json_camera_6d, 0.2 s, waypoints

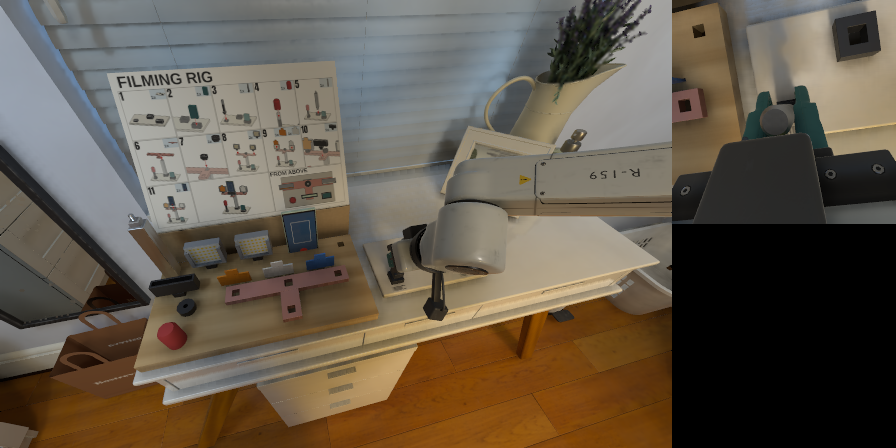R 129 70 525, -14 22 97, 97 -15 17, 21. Base. Head 4 44. Camera 1254, 0 -72 -70
{"arm": {"position": [0.129, 0.070, 0.525], "rotation": [-0.178, -0.965, 0.195, 0.975, -0.145, 0.170], "gripper": 0.021}, "base": [0.000, 0.000, 0.000], "head": [0.067, 0.772]}

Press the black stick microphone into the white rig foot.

{"arm": {"position": [0.129, 0.071, 0.526], "rotation": [-0.178, -0.965, 0.194, 0.975, -0.146, 0.170], "gripper": 0.001}, "base": [0.000, 0.000, 0.000], "head": [0.068, 0.772]}
